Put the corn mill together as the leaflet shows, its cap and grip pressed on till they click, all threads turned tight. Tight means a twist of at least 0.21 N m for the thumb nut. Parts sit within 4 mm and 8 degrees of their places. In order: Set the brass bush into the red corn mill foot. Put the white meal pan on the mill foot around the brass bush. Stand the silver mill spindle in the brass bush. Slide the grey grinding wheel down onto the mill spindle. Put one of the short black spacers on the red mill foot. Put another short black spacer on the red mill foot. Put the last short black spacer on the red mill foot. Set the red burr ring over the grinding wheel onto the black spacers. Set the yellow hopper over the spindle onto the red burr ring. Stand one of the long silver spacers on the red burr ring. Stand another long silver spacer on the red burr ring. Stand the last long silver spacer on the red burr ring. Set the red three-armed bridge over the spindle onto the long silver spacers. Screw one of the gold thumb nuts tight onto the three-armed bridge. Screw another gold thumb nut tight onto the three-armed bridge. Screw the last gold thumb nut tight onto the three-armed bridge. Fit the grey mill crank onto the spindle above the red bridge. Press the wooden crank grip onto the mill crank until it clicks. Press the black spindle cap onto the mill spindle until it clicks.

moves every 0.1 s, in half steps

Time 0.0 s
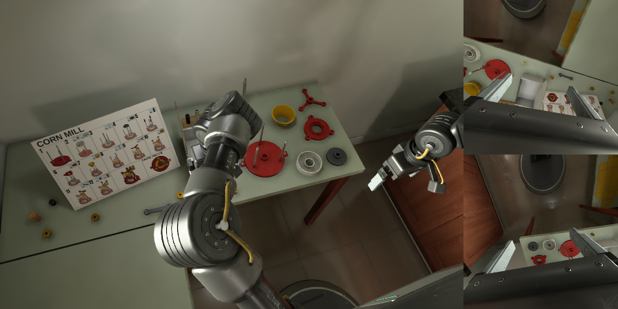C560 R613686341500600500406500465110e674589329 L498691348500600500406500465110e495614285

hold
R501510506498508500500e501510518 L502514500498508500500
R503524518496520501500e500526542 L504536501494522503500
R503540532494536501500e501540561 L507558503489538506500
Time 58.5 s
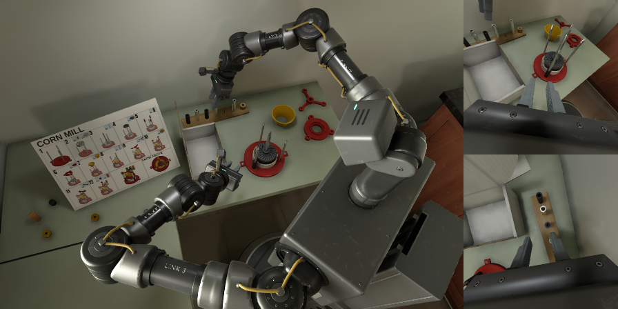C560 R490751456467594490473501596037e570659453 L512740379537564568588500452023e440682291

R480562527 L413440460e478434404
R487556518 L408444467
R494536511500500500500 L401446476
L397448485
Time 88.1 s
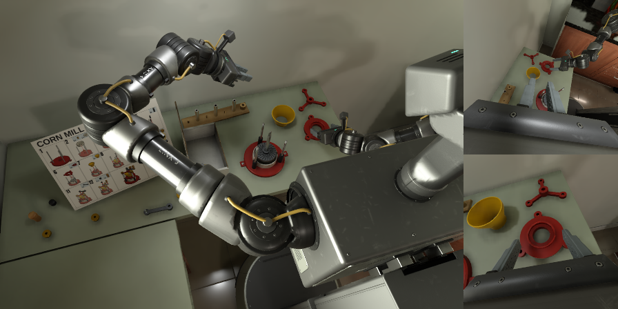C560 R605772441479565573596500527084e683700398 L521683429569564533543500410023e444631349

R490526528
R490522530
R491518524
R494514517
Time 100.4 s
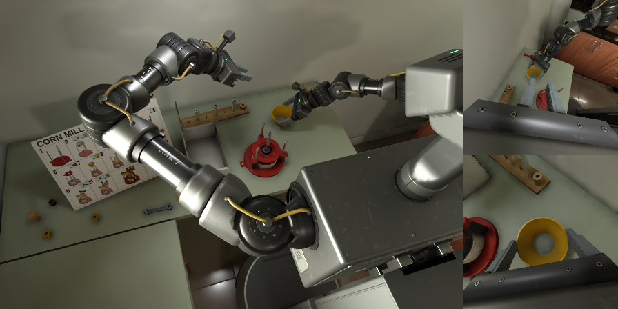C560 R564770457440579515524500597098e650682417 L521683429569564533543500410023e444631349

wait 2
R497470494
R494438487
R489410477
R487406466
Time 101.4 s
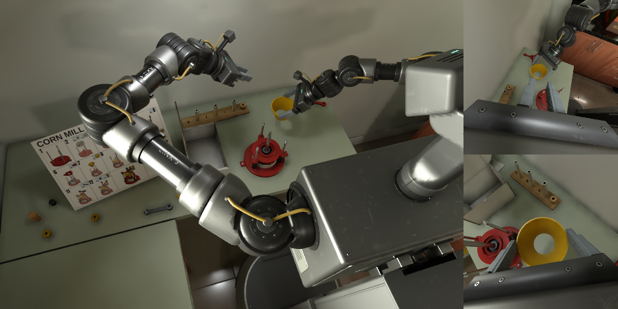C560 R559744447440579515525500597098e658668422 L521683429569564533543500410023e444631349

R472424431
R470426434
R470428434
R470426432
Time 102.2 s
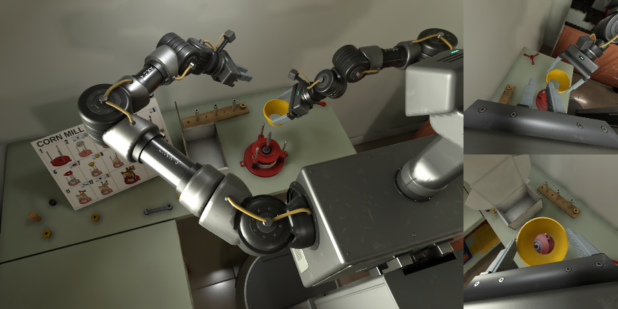C560 R547714418440579515525500597098e647652425 L521683429569564533543500410023e444631349

R476490445
R481520454
R490566473
R496598488
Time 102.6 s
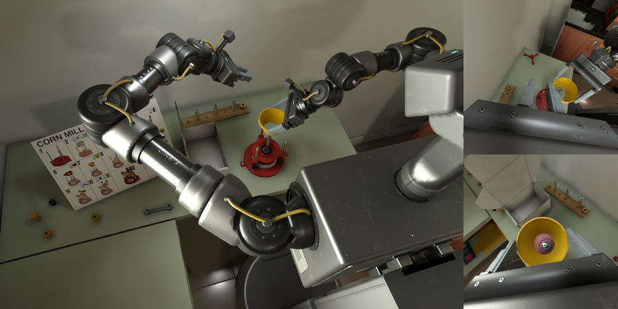C560 R542717409440579515525500597098e640654425 L521683429569564533543500410023e444631349

R500620498
R502618500
R502606500e513578480
R502586500
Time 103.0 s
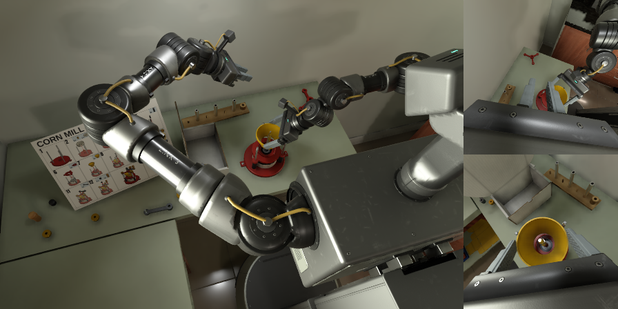C560 R542739409440579515524500597098e642672421 L521683429569564533543500410023e444631349

R500550500
R502522500
hold
hold
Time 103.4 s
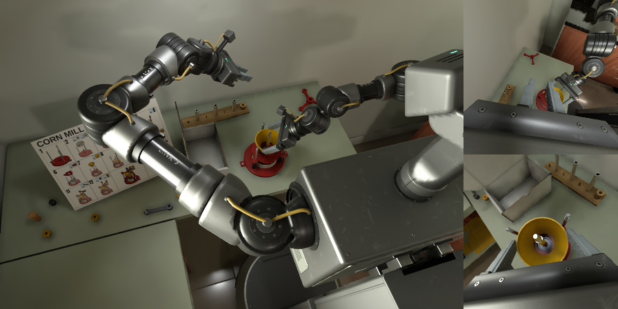C560 R542746409440579515524500597098e643676420 L521683429569564533543500410023e444631349

hold
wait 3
R500508500
R500516500
R500516500
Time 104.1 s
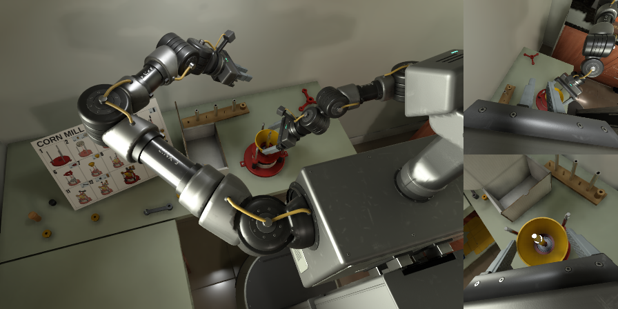C560 R542747409440579515525500597098e643677419 L521683429569564533543500410023e444631349

R500510500
hold
R500506500
R500510500
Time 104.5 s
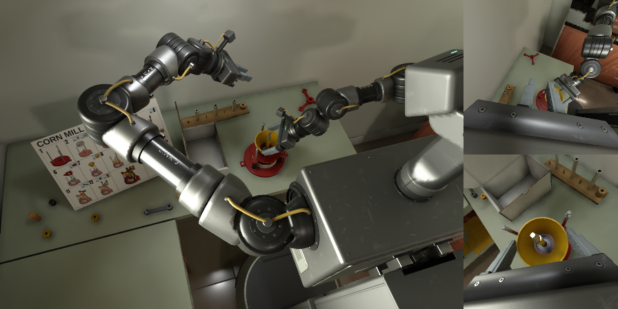C560 R542749409440579515524500597098e643678419 L521683429569564533543500410023e444631349

R502514500
R502510500
R502504500
hold
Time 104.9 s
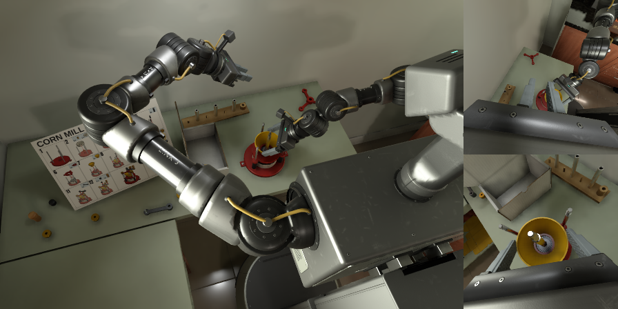C560 R542750409440579515525500597098e643679419 L521683429569564533543500410023e444631349

hold
R500500500500500500510
R502496500 L500506502
R514478498 L499532508500494500500
R530462500 L496566517498488500500
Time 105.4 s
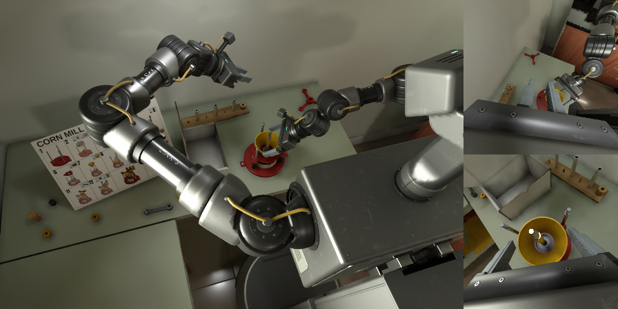C560 R543749409440579515525500597108e644679419 L521685430569564534544500410023e444632349

R549466503 L494596527498480502500
R566484508 L491606536498476502503
R585498516 L490602542498470502500
R602504521 L487594550498464502503
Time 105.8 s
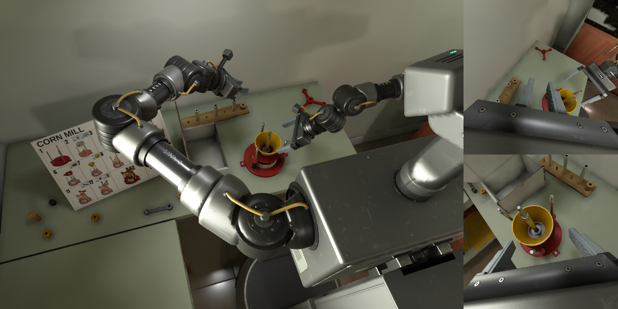C560 R557745411440579515525500597108e656675420 L519706437561565544559499420026e446643353

R611508526 L488584552498462502500
R614508533e618482476 L486580553496462503500
R609508542 L486574553496462503500
R603508551 L484574553497462505500
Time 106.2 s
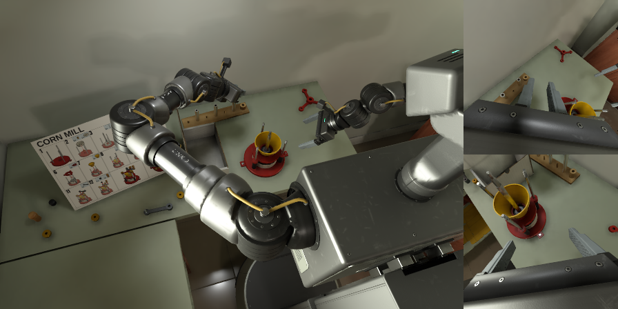C560 R579746418440579515524500597108e678672415 L516721447547568556578498437026e450653357

R597508564 L484576553499460504503e537542533
R588506574 L483576551499460504504
R581506585 L485580551498462502500
R572508592 L485584549498464502500
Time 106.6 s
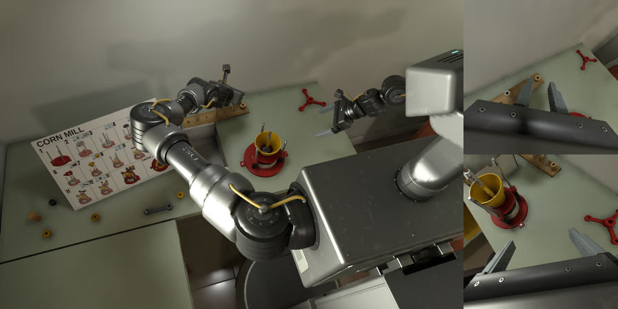C560 R596748432440579515524500597108e693669410 L513737457531569565591499458030e458662364

R565508599 L486596543498468502500
R557508597 L489602534498474502500
R547508584 L491598524498480502500
R536510567 L492580517500486502500
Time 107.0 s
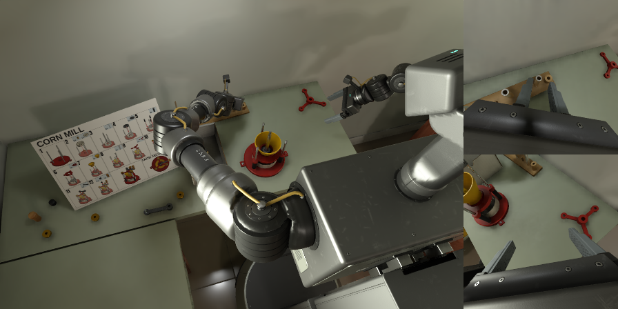C560 R607750449440579515524500597108e696666409 L511755464519571568596500473030e469674368

R527508548 L495546509
R519506534 L498518502
R509502517 L500500500500500500500
R503500506
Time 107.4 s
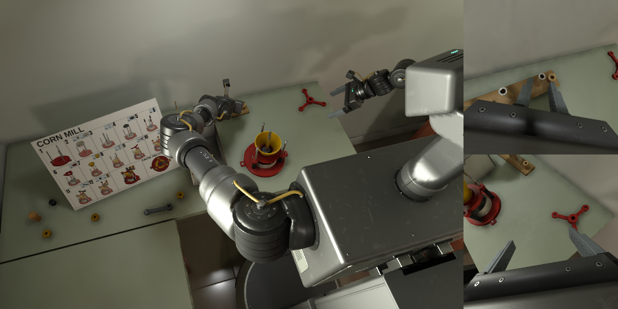C560 R610751455440579515524500597108e694666410 L511760464517571569597500475030e472679369

L500498500
hold
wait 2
L503510508
L505522518
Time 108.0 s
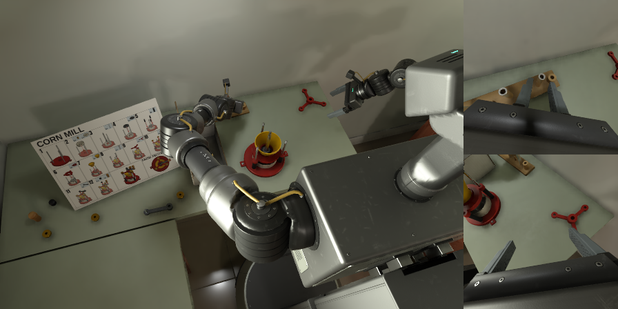C560 R610751455440579515525500597108e694666410 L511760465517571569597500475030e473679369

L508528525
L508524529
L508520523
L506516515
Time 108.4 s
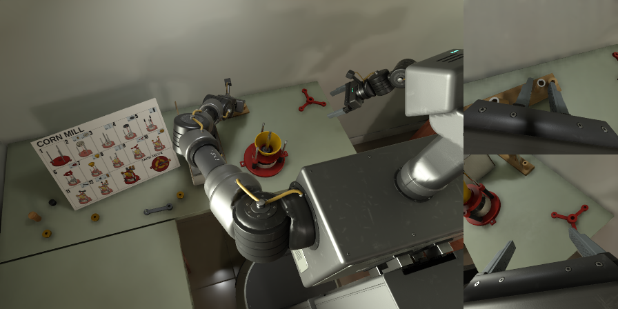C560 R610751456440579515525500597108e694666410 L513765470517571568597500475030e481682372

L501510508
hold
L500500500
L500500498500500500476
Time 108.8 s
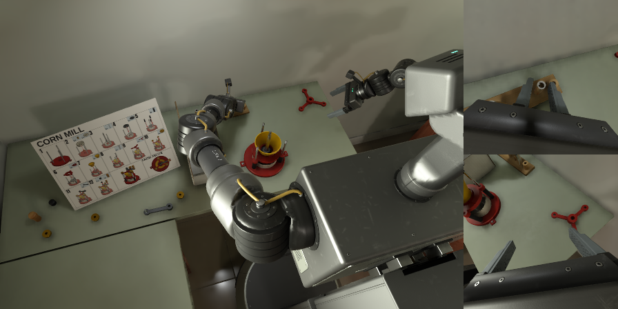C560 R610751455440579515525500597108e694666410 L513766471517571569597500475030e483683373

hold
L500500500
hold
hold
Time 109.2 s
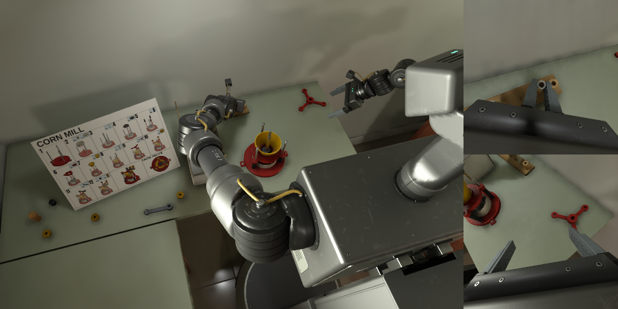C560 R610751455440579515525500597108e694666410 L513766471517571569597500475015e483683373

hold
L500482500
L500462500
L500438500
L501430494
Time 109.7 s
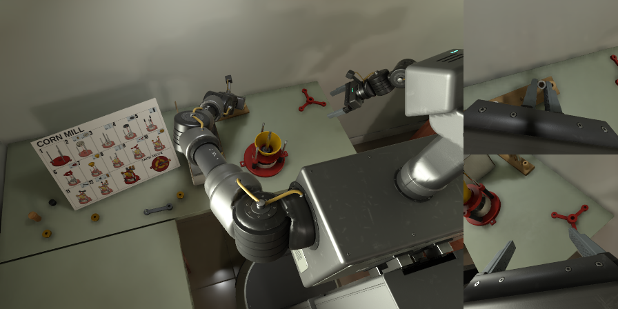C560 R610751456440579515525500597108e694666410 L513760471517571569597500475015e480680373

L505428477500506498500
L512434458500514498500
L517440439500520500500
L523444426500524500500
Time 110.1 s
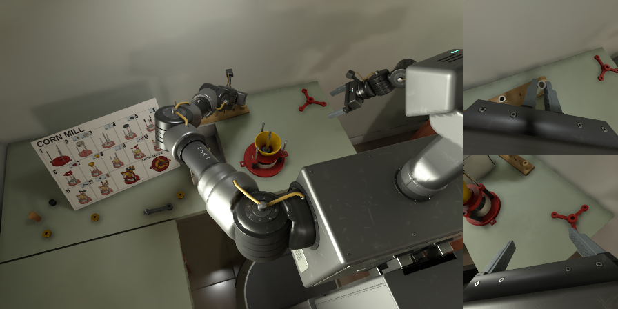C560 R610751455440579515525500597108e694666410 L515747464522570567595500469015e468671369

L527450413500528500500e436456463
L530450402500532500500
L531452396498534500500
L533450394498534498500
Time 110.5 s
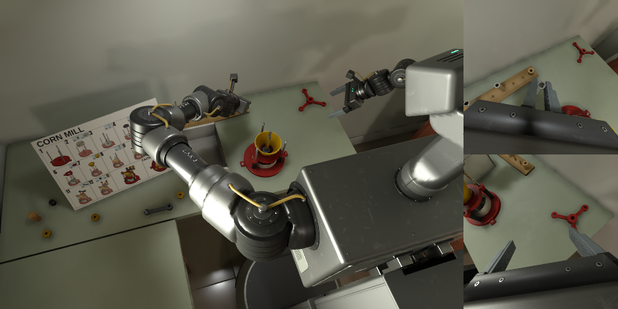C560 R610751455440579515525500597108e694666410 L520737446534571562587501451015e456663361

L533450394498534498500
L532450392500534498500
R500500500 L532450390500536500500
L533450386500536500500e461460457
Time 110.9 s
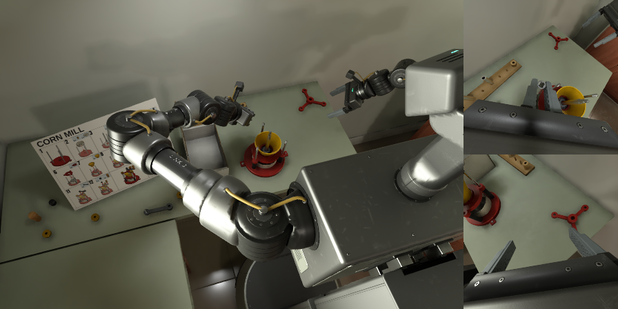C560 R610751455440579515525500597108e694666410 L526728426547571553575500433015e447657352

L533450386500536500500
L532454390498534500500
L528466407498530500500
L522484428500524500500
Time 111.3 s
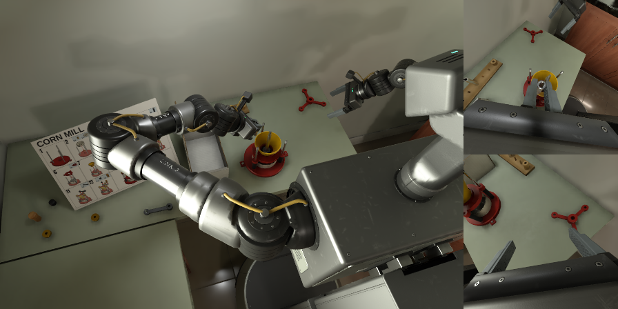C560 R610751455440579515524500597108e694666410 L532719405557571542559501419015e441650345

L515514451500516498500
L509534468500512498500
L504530485
L501514496500502500500
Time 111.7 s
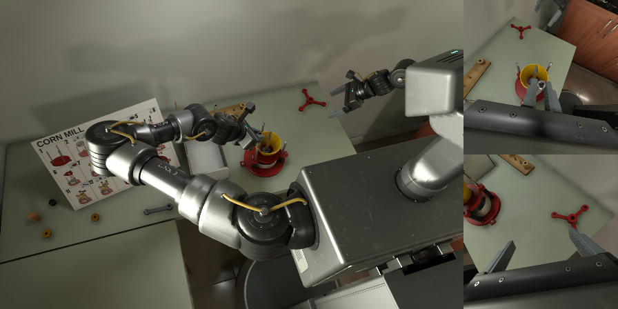C560 R610751455440579515525500597108e694666410 L534723398561570537551500414015e440654343

hold
hold
hold
hold
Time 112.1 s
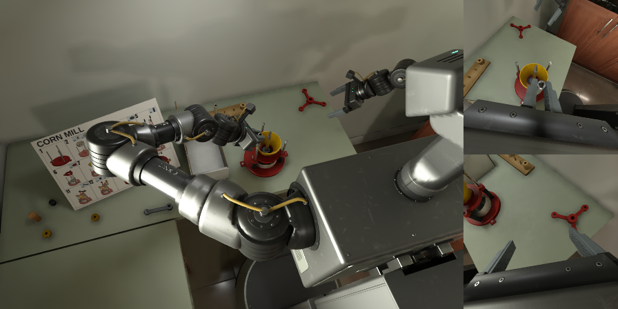C560 R610751455440579515525500597108e694666410 L534723398561570537551500414015e440654343

hold
L500508498
L500518498
L500524498
L500522500
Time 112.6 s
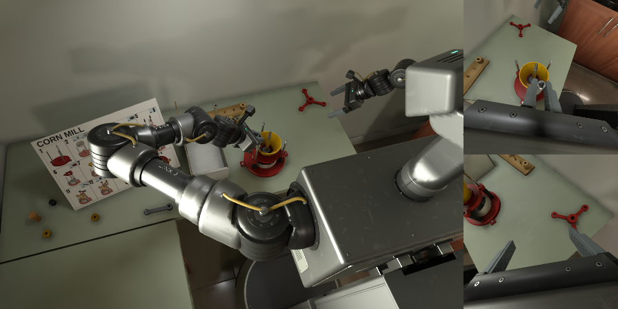C560 R610751455440579515525500597108e694666410 L534726398561571537551500414015e440656343

L500524500
L500528500e505512503
L500534498
L502538498
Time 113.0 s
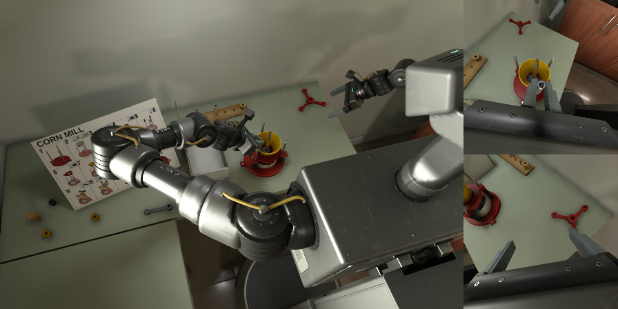C560 R610751456440579515525500597108e694666410 L534731398561570537551500414015e441659343

L500540500
L500540500
L500548500
L502556498
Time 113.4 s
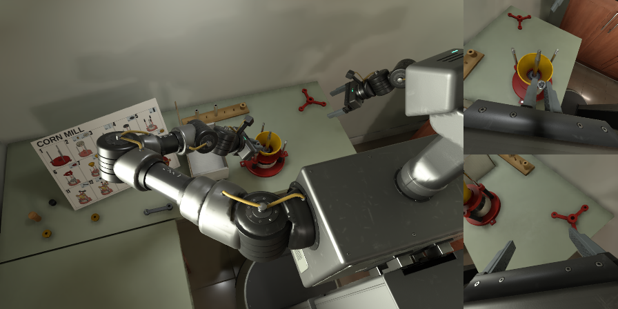C560 R610751455440579515525500597108e694666410 L534738398561571537551500414015e442664343

L500558500
L500552500
L500536500
hold
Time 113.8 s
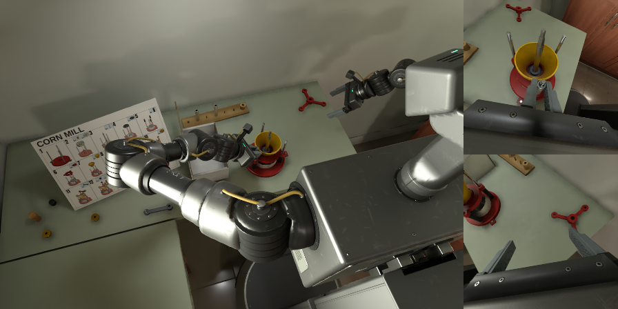C560 R610751456440579515525500597108e694666410 L534749398561570537551500414015e444671343

hold
hold
L500500500500500500510
L498496500500500500508
L489474494
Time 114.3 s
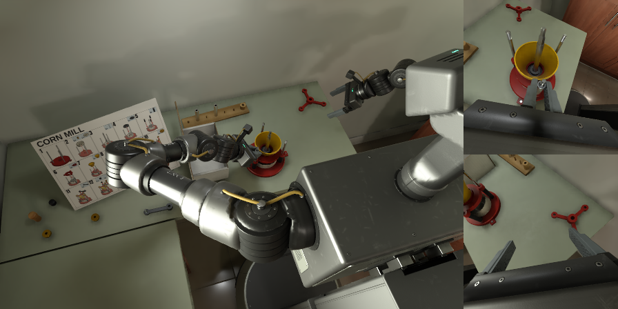C560 R610751456440579515525500597108e694666410 L534749398561570537551500414015e444671343

L476452489498500502509
L462440490497500505500
L453444495495502509500e476436487
L439454501492502513500e480436491
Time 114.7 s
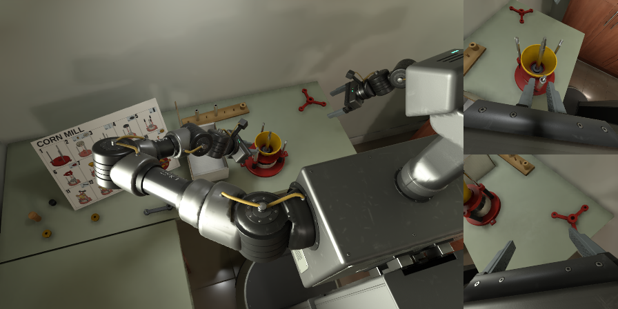C560 R610751455440579515525500597108e694666410 L527739396559573536551500414024e440662339

L430464504490504516506e482436491
L430466506490502516500
L440464507490502514500
L456460507492502511500
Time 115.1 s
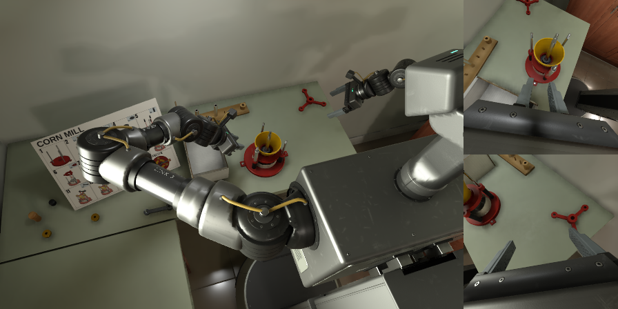C560 R610751456440579515525500597108e694666410 L515732397552580530550500413030e437651338

L469462507493502509500
L482472505
hold
L498498500500500502500
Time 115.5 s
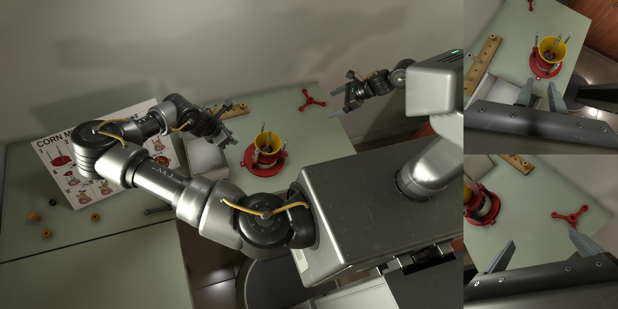C560 R610751456440579515525500597108e694666410 L511727398549583527549500413030e436646338

hold
hold
hold
B501500496
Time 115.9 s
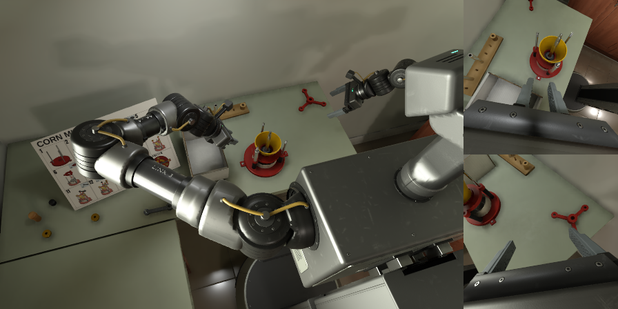C560 R610751455440579515525500597108e694666410 L510727398548583527549500413030e436646338

B503500485
B506500469
R504502501 L504500501 B509500453
L507500503 B511499441
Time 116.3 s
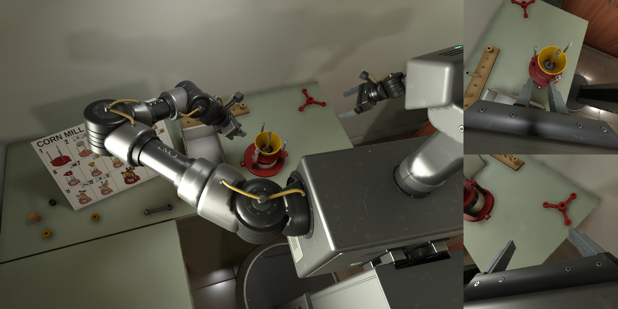C560 R622750455442579520533500595108e703666403 L518727406551583524542500409030e440646352

R506502501 L507500503 B512499434
R504500499 B513499430
B513499432
B512499434
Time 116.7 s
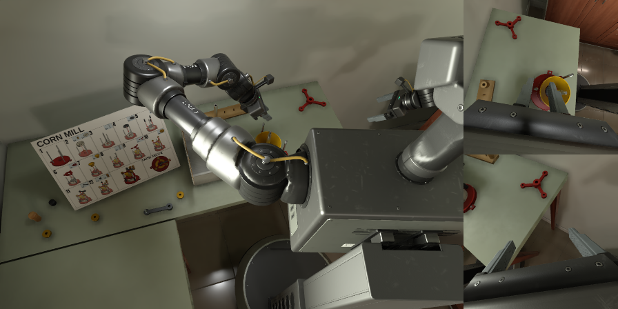C560 R654751451447579531551500586108e721666383 L542727424554583513523500403030e454646387

B510499443
B508500455
B505500470
R496498499 B502500485
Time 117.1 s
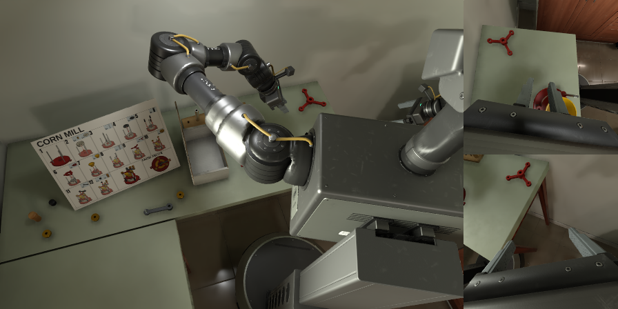C560 R673751444451578538562500578108e731666368 L559727433555583505509500400030e466646408

R492498501 L493500497
hold
hold
hold
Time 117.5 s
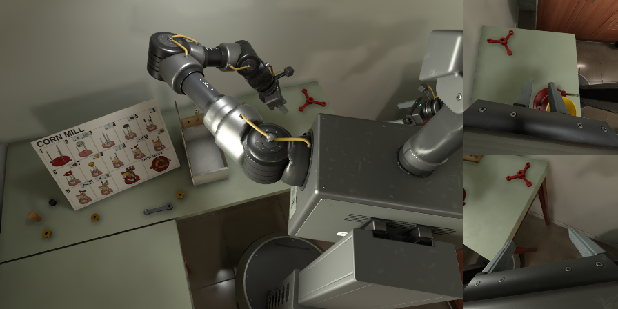C560 R672751444452579538562500578108e731666368 L558727433556583505509500400030e466646408

R504500499
hold
hold
hold
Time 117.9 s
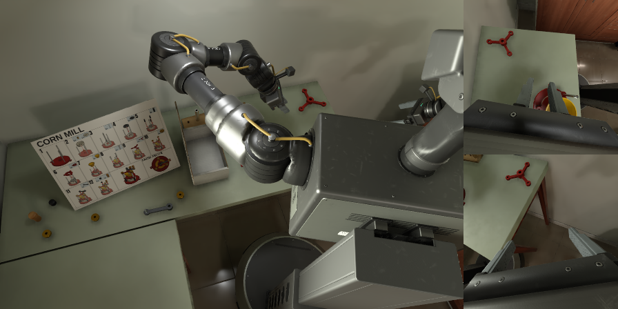C560 R673751444452579539562500578108e731666367 L559727433555583505509500400030e466646409

hold
hold
L485514506501500504500
L468528515499502508500
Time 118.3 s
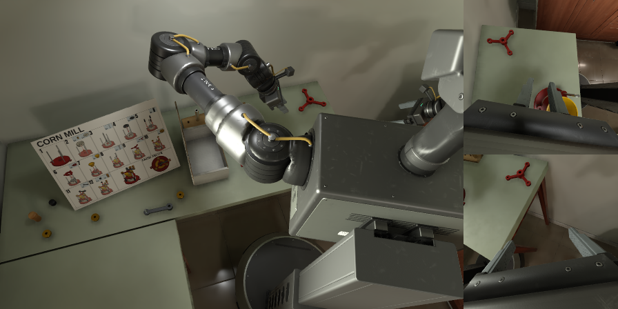C560 R673751444452579539562500578108e731666367 L557728433554584505509500400030e466646408

L447540522498502512500
L437544528498502516500
L420544534499502520500
L411540540500502524500
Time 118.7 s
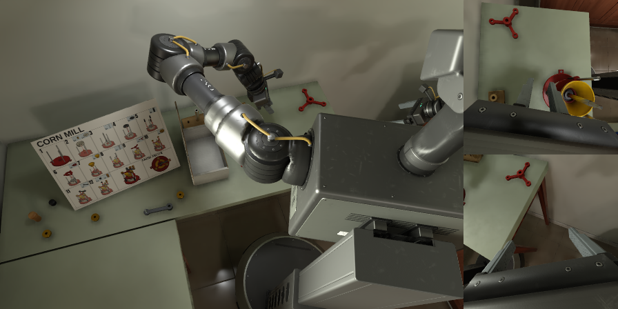C560 R673751444452579538562500578108e731666367 L544737439545589503507500400030e466647408

L401534543500502526500
L401532543498502527500e509484507
L399532543498504527500
L400532545498504527500
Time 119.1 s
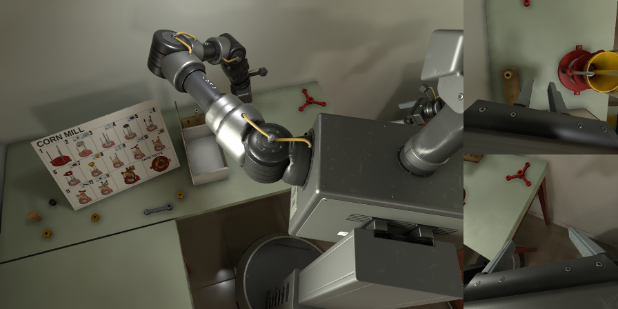C560 R673751444452579539562500578108e731666367 L525743448529596501505500400030e467645409

L397532544500502526500
L399532543500502526500
L401532543500502526500
L405534543498504527500
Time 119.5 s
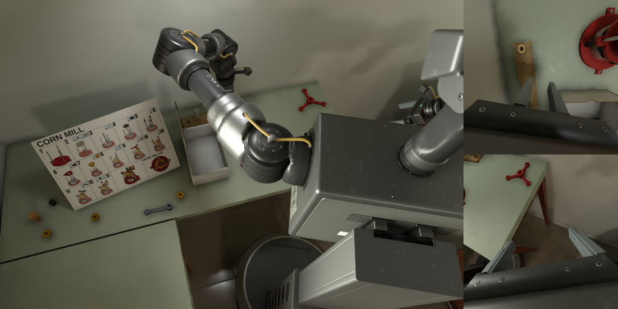C560 R673751444452579539562500578108e731666367 L508749455515599501503500400030e470646411

L420538536499502522500
L435542528499502518500
L454540519500502512500
L466530515501502510500
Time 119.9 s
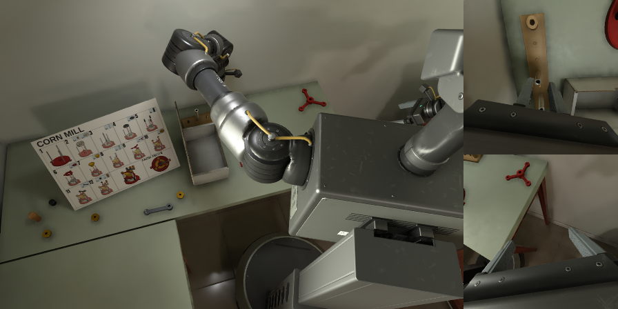C560 R673751444452579538562500578108e731666367 L495756461502600500502499400030e476649415

L483518507
hold
hold
hold
